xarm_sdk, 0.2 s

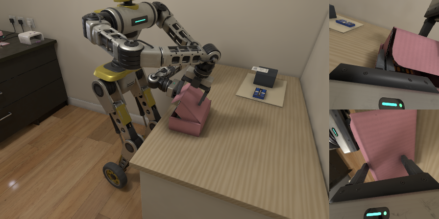R 470 -109 127, -29 -7 -96, 93 21 -29, 93. L 443 -13 82, 95 25 -17, 26 -96 5, 2. Base. Camera 831 -833 600, -46 69 -56, 82 57 2
right.set_servo_cartesian([470.1, -109.4, 127.1, -162.9, 0.1, 102.8])
right.set_gripper_position(715)
left.set_servo_cartesian([442.7, -13.3, 81.6, 165.2, -79.7, 29.9])
left.set_gripper_position(16)
base.move(0.0, 0.0, 0.0)

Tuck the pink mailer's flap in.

right.set_servo_cartesian([474.3, -108.6, 120.4, -167.0, 0.0, 102.3])
right.set_gripper_position(639)
left.set_servo_cartesian([442.0, -14.1, 80.8, 165.3, -78.7, 29.5])
left.set_gripper_position(0)
